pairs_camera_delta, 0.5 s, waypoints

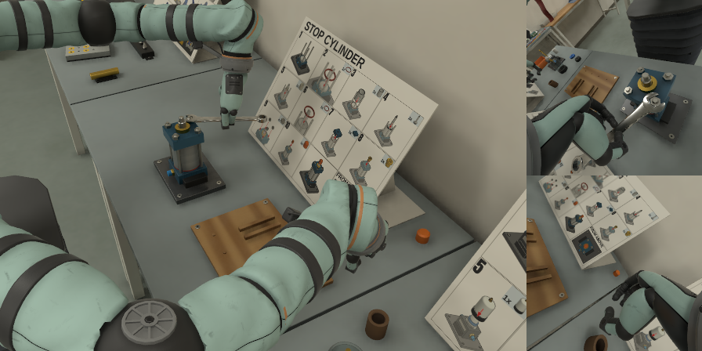R 151 131 749, 1 77 64, 67 -47 57, 6, tips 15 26 91, 15 53 92, 6 36 62. L -82 -113 1027, -20 53 83, -11 -85 52, 3, tips 15 -26 91, 16 -47 91, 5 -38 53. Camera 687, 0 -77 -64

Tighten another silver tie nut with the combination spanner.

R: position x=+0 y=+0 z=+0 grip=-1 thumb thumb_x=+0 thumb_y=-1 thumb_z=+0 middle middle_x=+0 middle_y=+0 middle_z=+0 | L: position x=+0 y=+3 z=-5 rotation rx=+0.0 ry=+2.4 rz=+2.1 grip=-3 thumb thumb_x=+1 thumb_y=-7 thumb_z=-4 index index_x=+0 index_y=+3 index_z=-2 middle middle_x=+0 middle_y=+0 middle_z=+0
